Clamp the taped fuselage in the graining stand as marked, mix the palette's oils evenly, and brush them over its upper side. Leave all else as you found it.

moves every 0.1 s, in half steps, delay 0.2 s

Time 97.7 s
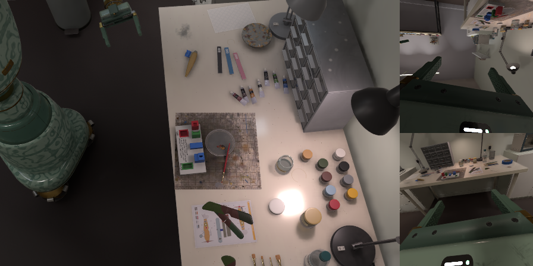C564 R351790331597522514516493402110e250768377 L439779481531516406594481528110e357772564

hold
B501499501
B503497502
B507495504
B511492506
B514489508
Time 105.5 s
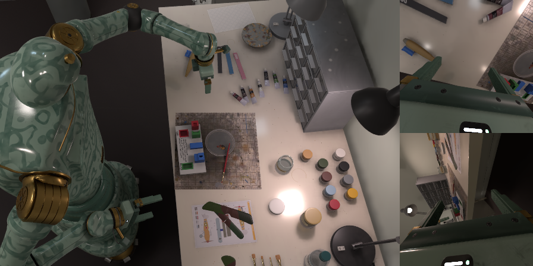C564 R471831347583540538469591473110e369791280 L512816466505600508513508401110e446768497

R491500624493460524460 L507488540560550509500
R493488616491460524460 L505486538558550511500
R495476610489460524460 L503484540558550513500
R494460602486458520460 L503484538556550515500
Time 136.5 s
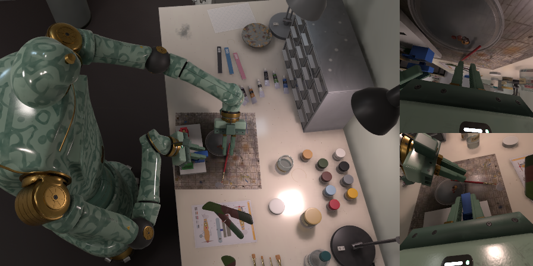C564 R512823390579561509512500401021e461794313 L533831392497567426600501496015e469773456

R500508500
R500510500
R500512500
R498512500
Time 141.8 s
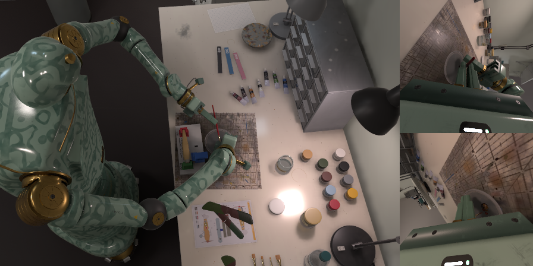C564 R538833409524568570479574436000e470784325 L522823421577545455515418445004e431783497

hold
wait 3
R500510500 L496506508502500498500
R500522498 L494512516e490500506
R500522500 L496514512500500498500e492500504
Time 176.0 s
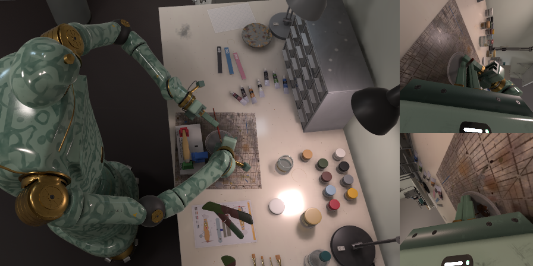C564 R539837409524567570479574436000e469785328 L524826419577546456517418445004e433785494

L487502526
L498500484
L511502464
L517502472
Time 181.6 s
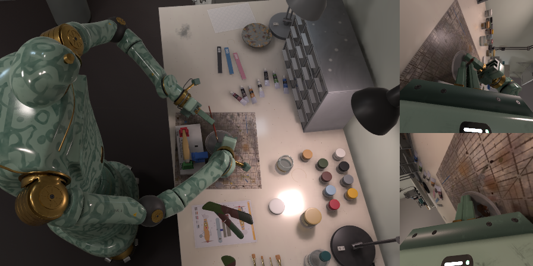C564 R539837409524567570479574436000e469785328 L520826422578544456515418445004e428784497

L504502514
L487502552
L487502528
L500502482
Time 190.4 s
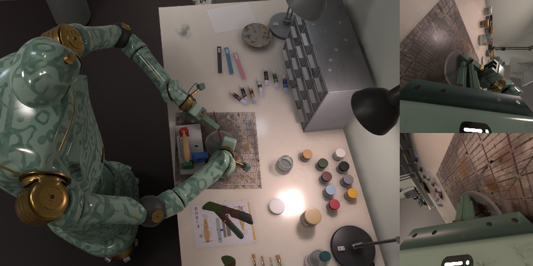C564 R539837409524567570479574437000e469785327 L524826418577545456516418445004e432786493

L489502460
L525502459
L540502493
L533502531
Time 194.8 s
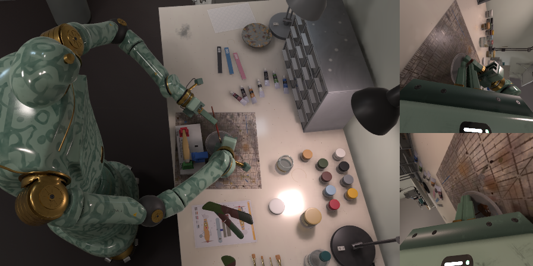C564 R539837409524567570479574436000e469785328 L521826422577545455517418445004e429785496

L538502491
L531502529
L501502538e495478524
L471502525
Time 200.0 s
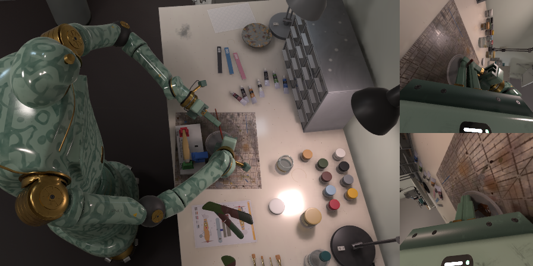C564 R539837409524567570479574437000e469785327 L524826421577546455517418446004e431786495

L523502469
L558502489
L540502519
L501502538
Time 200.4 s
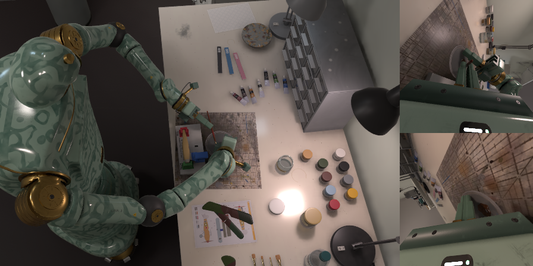C564 R539837409524567570479574436000e469785328 L520826417577546456517418445004e429788494

L461502525
L444502493
L477502471
L525502465
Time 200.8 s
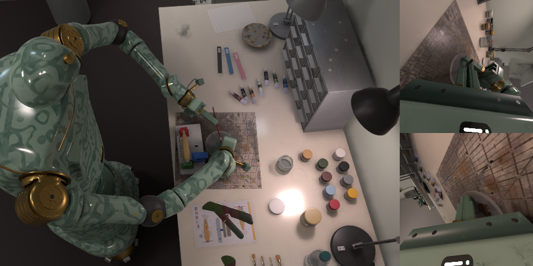C564 R539837409524567570479574436000e469785328 L521826422577545456517418446004e429786496

L550502489
L547502521e534478503
L505502532
L463500523
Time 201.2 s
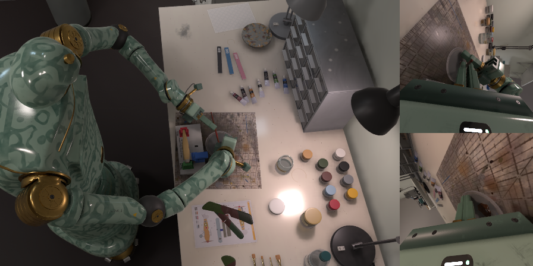C564 R539837409524567570479574437000e469785328 L523826417577546456517418446004e431788492

L462502509
L486502502
hold
hold
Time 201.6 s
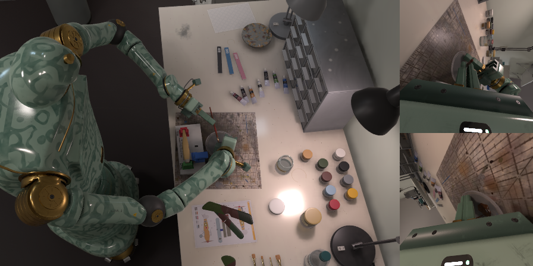C564 R539837409524567570479574436000e469785328 L520826422577545456517418446004e428786496

L501500476
L507500456
L529500463
L544500489
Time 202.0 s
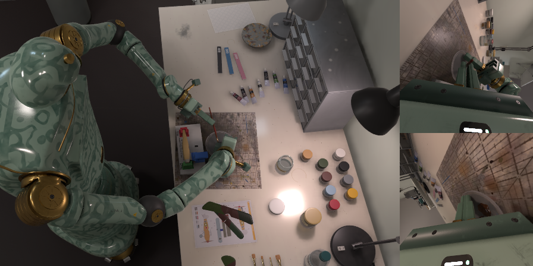C564 R539837409524567570479574436000e469785328 L520826420577546456517418446004e428787495

L531502529
L507502556502500498500
L475502545e473480533
L456502507e468498519
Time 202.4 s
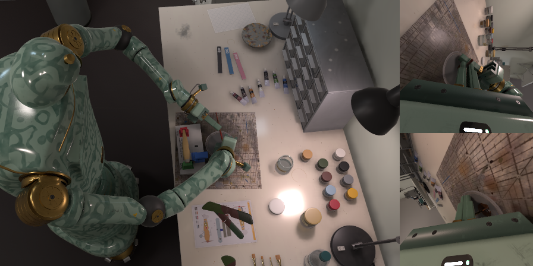C564 R539837409524567570479574437000e469785327 L526826418577546456517418446004e433787492

L467502463
L493502440
L525500459
L544500497
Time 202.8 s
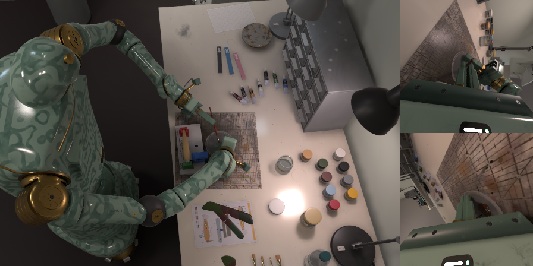C564 R539837409524567570479574436000e469785328 L520826420578545456516418445004e428787495

L529502537
L501502560
L473500539
L460500495
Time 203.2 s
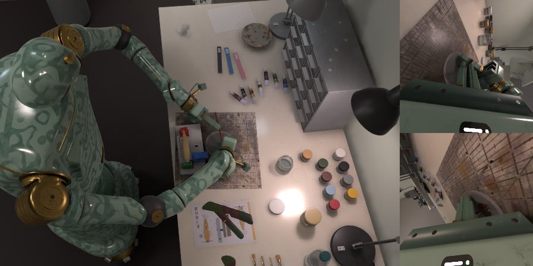C564 R539837409524567570479574437000e469785327 L526826418577545456517418445004e432787492

L481502456e500518482
L511502444e525522465
L535502471
L544502513
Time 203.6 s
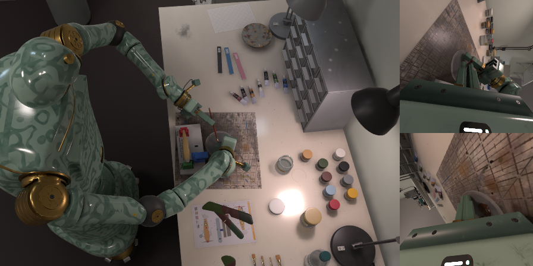C564 R539837409524567570479574436000e469785328 L520825419578545456517418445004e428787494

L523502547
L493502558
L467500525
L460500483
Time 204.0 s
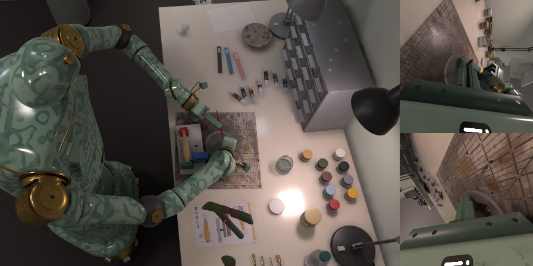C564 R539837409524567570479574437000e469785327 L526826421577545456516418445004e431785495

L483502450
L515502444e529520465
L536502479e538498483
L537502525e522480507
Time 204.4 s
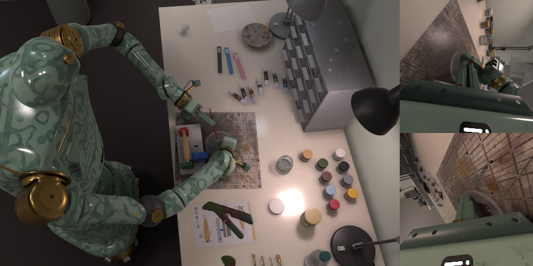C564 R539837409524567570479574436000e469785328 L520825418578545456517418445004e428788493

L511502554
L479500553
L460502511
L461502467
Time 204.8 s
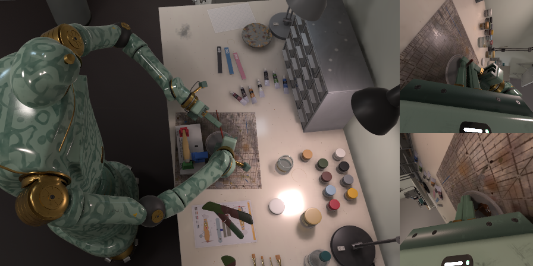C564 R539837409524567570479574436000e469785327 L526826420577545456516418445004e432786494

L493502446
L525502451
L542502493
L537502537
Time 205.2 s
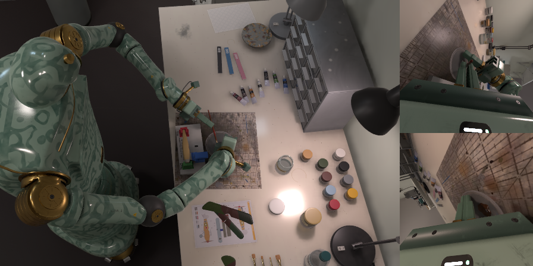C564 R539837409524567570479574436000e469785328 L520826417578545456517418445004e428789493

L507502556
L475502545
L464500501
L473500461e496516486
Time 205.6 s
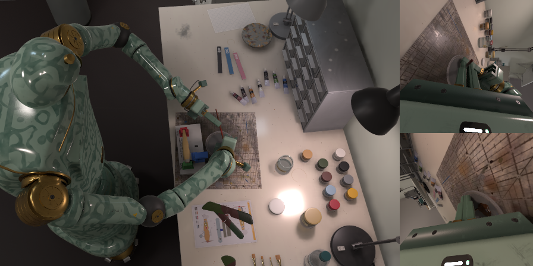C564 R539837409524567570479574436000e469785327 L525826421577545455516418445004e431786494

L505502448
L535502459
L542502505
L529502545
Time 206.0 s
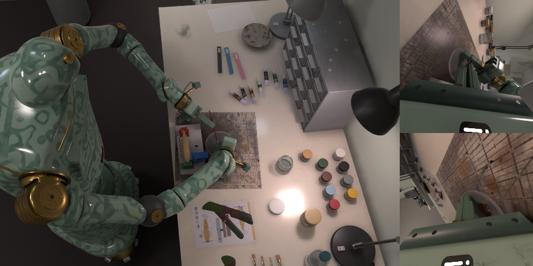C564 R539837409524567570479574436000e469785328 L521825417578545456517418445004e429788493

L493502554
L465502535
L460502489
L475500449
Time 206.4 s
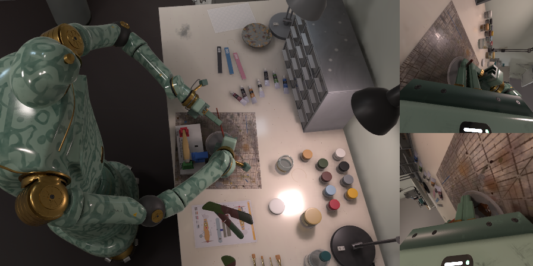C564 R539837409524567570479574436000e469785328 L526826422578545456516418445004e431785494

L507502446
L535502469e539504477
L534502517
L519502552
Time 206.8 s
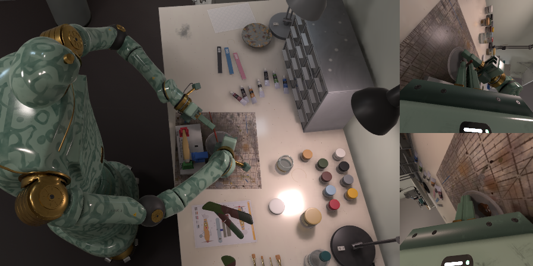C564 R539837409524567570479574437000e469785328 L521825416578546456517418445004e429790492

L491502544
L470500517
L476502501
L492502498
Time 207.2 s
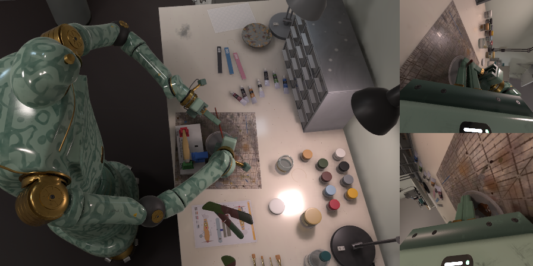C564 R539837409524567570479574436000e469785327 L525826422577545456516418445004e431786495

hold
hold
L476502485
L461502469
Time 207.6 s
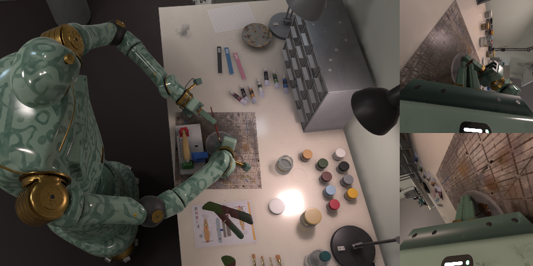C564 R539837409524567570479574436000e469785327 L521825422578545456516418445004e428786496

L501502470500500502500
L552502483
L554502517
L525502543500500502500
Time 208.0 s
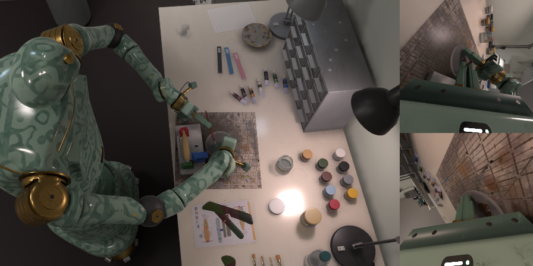C564 R539837409524567570480574436000e469785328 L518825417578545456517418445004e427789493

L477500539e479478531
L442500509
L453502471
L487502448
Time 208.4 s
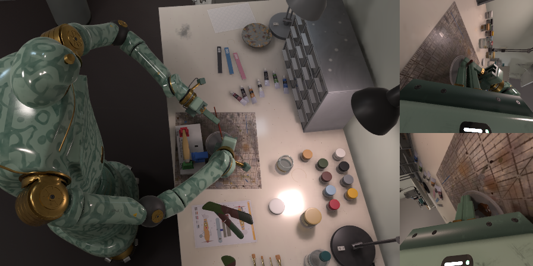C564 R539837409524567570479574436000e469785327 L523825423577546456517418446004e429785496

L535502461
L564502490
L545500525
L505500544
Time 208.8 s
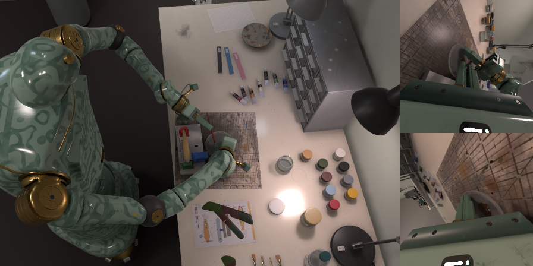C564 R539837409524567570479574437000e469785328 L520825415577546456518418446004e428790492

L463502529e469488529
L438502497
L461502465
L503502450
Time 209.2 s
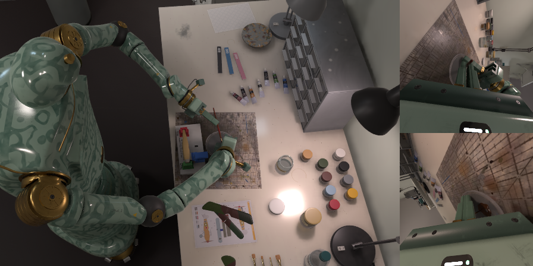C564 R539837409524567570479574436000e469785327 L522825421577545456517418446004e429787495

L545502469
L562502504
L533500535
L487502546
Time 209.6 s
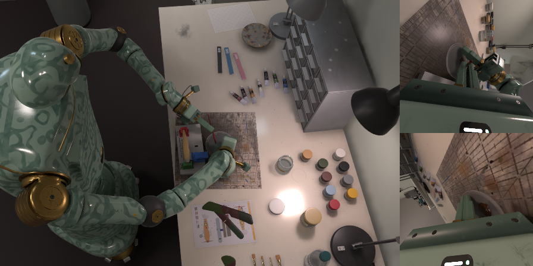C564 R539837409524567570479574437000e469785327 L521825414577546456517418445004e430790491

L451502521e461492527
L440502489
L473502463
L519502456
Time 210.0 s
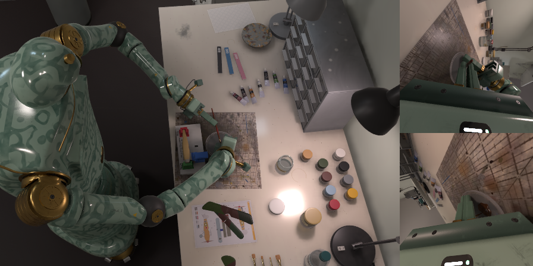C564 R539837409524567570479574436000e469785328 L520825420577545456517418446004e427787495

L554502485
L559502521
L519502546
L473502547
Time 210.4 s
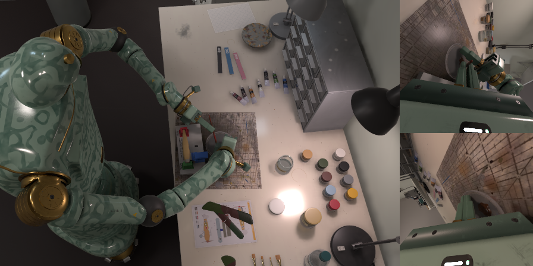C564 R539837409524567570479574437000e469785328 L522825414577546456517418446004e430790491

L444500515
L445500479e468512505
L487502460
L535502463
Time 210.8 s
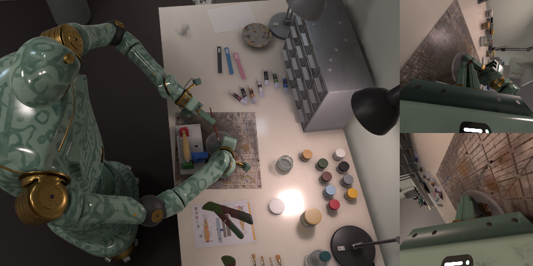C564 R539837409524567570479574436000e469785328 L519825421577545456517418446004e426787495

L556502499
L549502535
L503502550
L459502541
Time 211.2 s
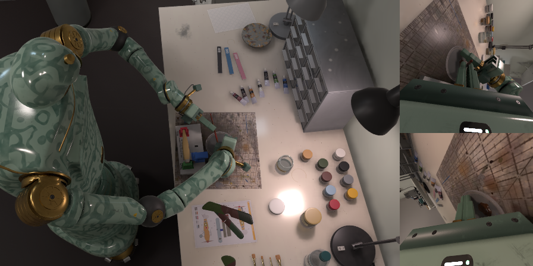C564 R539837409524567570479574437000e469785327 L522825416577546456517418446004e430789492

L444502503
L457502469e480514494
L503502458
L549502471
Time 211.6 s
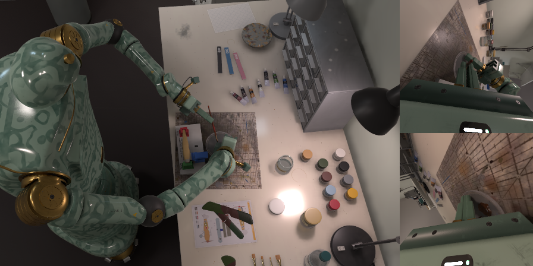C564 R539837409524567570479574436000e469785327 L518825423577545456517418446004e424787497

L558502507
L537502541
L489502546
L449502525
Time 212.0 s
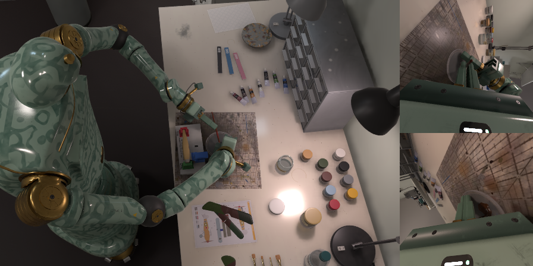C564 R539837409524567570479574437000e469785328 L523825418577546455517418446004e430788493

L446502487
L473500457
L521502455
L557502479e555498475
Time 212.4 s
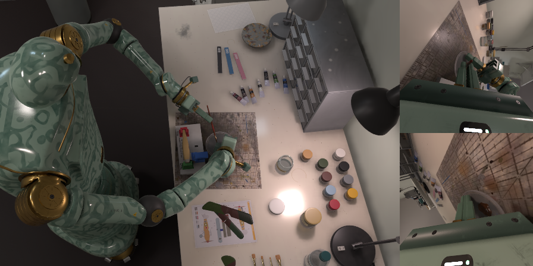C564 R539837409524567570479574436000e469785328 L517825423578545456517418446004e424787497

L554502517e542480499
L523502543
L475502539
L442502513
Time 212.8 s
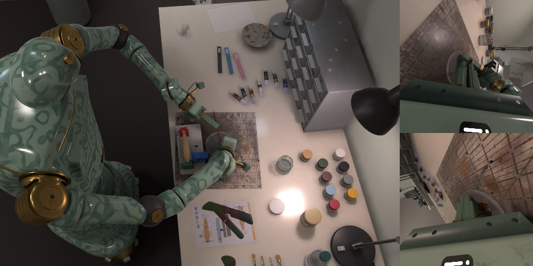C564 R539837409524567570479574437000e469785328 L524825419577546455517418446004e431787493

L460502489
L493502478
L506502482
hold
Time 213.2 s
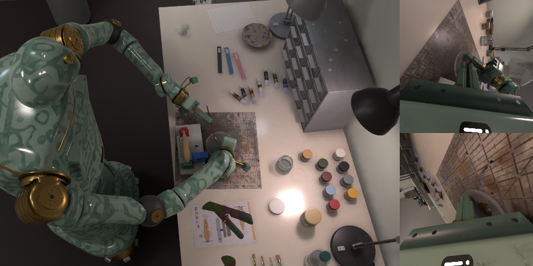C564 R539837409524567570479574436000e469785328 L518825423578545456517418446004e424787496

hold
L490502482
L485500468
L521500469
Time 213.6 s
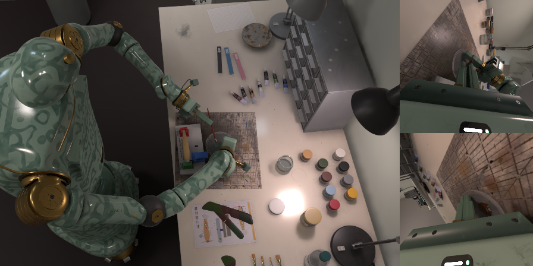C564 R539837409524567570479574436000e469785328 L518825421577545456517418446004e425788495

L560500481500500502500e555496475
L552500507
L515502530
L465502531
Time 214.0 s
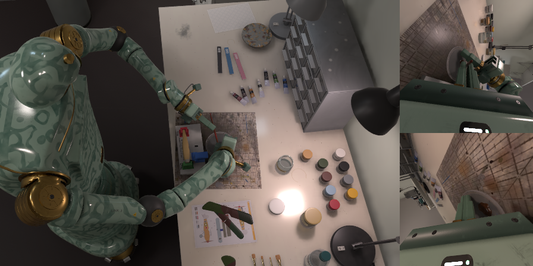C564 R539837409524567570479574436000e469785328 L523825415577546456518418445004e430790491

L434502512
L460500485
L505500470
L548502479
